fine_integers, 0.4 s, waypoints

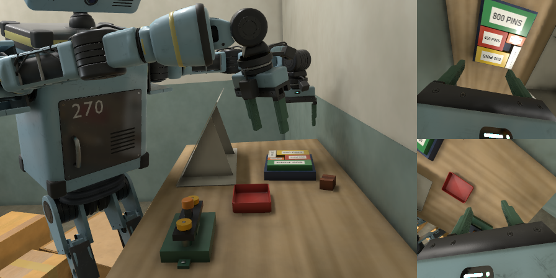R 591 100 1106, 6 22 -97, 99 -12 3, 64. L 421 528 1014, 1 1 -100, -86 -51 -1, 92. Base. Camera 989 -504 1261, -68 70 -24, 73 68 -8
59062,9956,110556,-22455,-19871,-2884,6362,42125,52826,101441,-27224,15482,-43,9208,0,0,0

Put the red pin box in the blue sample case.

done
